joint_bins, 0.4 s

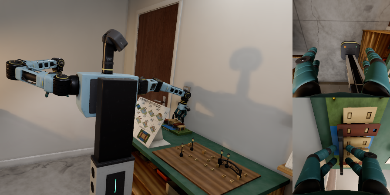R joints 90 49 108 53 91 78 -15, 248 -757 107, 20 0 -98, -3 100 0, 20, tips 19 -18 131, 19 18 131, -19 18 131, -19 -19 131. L joints 106 53 -92 107 -78 98 -35, 449 208 280, 0 0 -100, 0 -100 0, 112, tips 19 66 131, 19 -66 131, -19 -66 131, -19 66 131. Torso joints 776. Base. Camera -1032 399 567, 84 -52 -18, -51 -85 9

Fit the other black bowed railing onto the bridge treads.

156 116 94 165 125 147 106 46 128 128 128 128 128 128 128 128 128 128 128 128 128 128 128 128 128 128 128 255 128 128 128 128 128 128 128 128 128 128 128 128 128 128 128 128
